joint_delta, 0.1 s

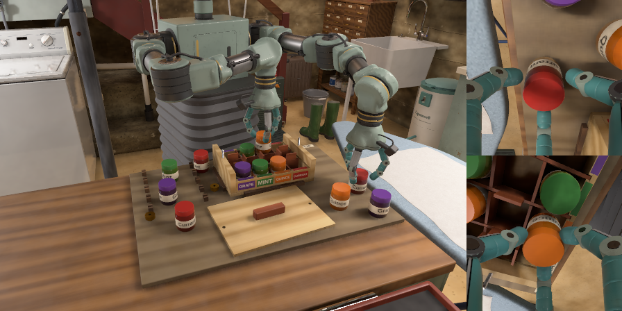R joints 90 15 -85 114 -128 117 83, 399 -6 112, 2 -1 -100, -92 40 -2, 39, tips 0 -28 146, 24 13 145, -23 13 145. L joints 93 7 -105 38 -108 100 -74, 664 119 68, -1 1 -100, 29 -96 -1, 54, tips 0 35 146, 30 -17 147, -30 -17 146. Torso joints 382. Base. Camera 1157 -578 549, -75 46 -47, 53 85 -1

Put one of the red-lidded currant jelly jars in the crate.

R478500485501481485507485t500508497i489494495m512494495 L500500500500500500500501t500500500i500500500m500500500 B500500500
